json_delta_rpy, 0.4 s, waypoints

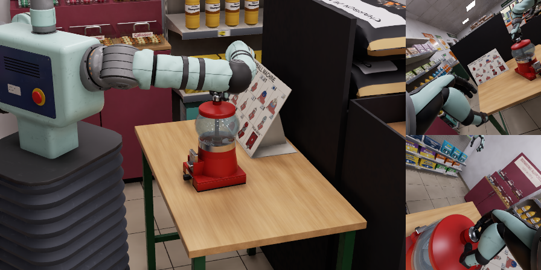R 521 -225 300, 0 -1 -100, 35 94 -1, 21, tips 13 16 90, 14 63 91, 5 37 62. L 404 334 372, 11 -34 -93, -88 41 -25, 44, tips 12 -11 105, 18 -67 105, 3 -68 105. Base. Camera -1063 -1230 1037, 75 51 -42, 56 -83 0

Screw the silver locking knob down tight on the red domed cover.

{"right": {"position": {"x": 0.1, "y": 1.8, "z": 0.7}, "rotation": {"roll": 0.7, "pitch": 0.0, "yaw": 10.4}, "thumb": {"thumb_x": -0.1, "thumb_y": 0.0, "thumb_z": 0.1}, "index": {"index_x": -0.2, "index_y": -0.1, "index_z": -0.2}, "middle": {"middle_x": -0.5, "middle_y": 0.0, "middle_z": 0.2}}, "left": {"position": {"x": -0.1, "y": 0.6, "z": -0.2}, "thumb": {"thumb_x": 0.0, "thumb_y": 0.3, "thumb_z": 0.0}, "index": {"index_x": 0.0, "index_y": 0.4, "index_z": 0.0}, "middle": {"middle_x": 0.0, "middle_y": 0.3, "middle_z": -0.1}}}
